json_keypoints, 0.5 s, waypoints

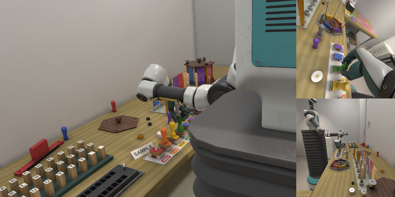R 461 -407 83, 0 1 -100, -43 -90 -1, 15, tips 14 30 124, 24 60 125, 6 60 124, -10 43 56, -22 42 51. Base. Camera -100 547 546, 56 -76 -32, -82 -56 -10
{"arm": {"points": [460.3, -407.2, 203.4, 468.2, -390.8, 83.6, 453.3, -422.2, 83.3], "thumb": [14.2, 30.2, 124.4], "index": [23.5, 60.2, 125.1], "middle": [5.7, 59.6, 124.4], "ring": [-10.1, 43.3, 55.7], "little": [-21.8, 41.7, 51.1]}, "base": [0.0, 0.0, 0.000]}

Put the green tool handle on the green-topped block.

{"arm": {"points": [461.1, -406.0, 203.4, 470.6, -402.1, 83.4, 452.0, -409.7, 83.4], "thumb": [17.2, 51.7, 117.4], "index": [21.7, 50.2, 121.6], "middle": [5.6, 49.3, 120.2], "ring": [-10.1, 43.1, 55.6], "little": [-21.3, 41.5, 51.3]}}
